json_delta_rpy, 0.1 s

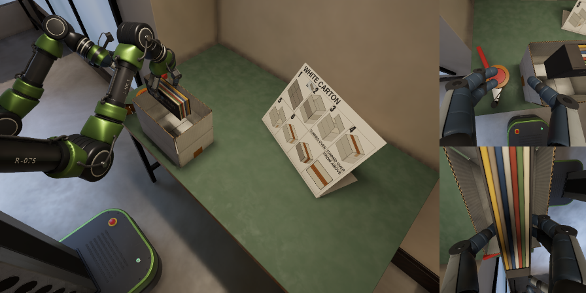R 588 8 255, -7 1 -100, -100 -3 7, 42, tips 0 -30 145, 12 29 146, -12 30 146. L 550 202 262, 66 -9 -74, -14 -99 0, 50, tips 0 34 145, 12 -33 146, -12 -33 147. Base. Camera 277 -612 855, 39 43 -81, 74 -67 0

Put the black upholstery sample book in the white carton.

{"right": {"position": {"x": 0.3, "y": -0.3, "z": -22.4}, "grip": 0.21}, "left": {"grip": 0.39}}
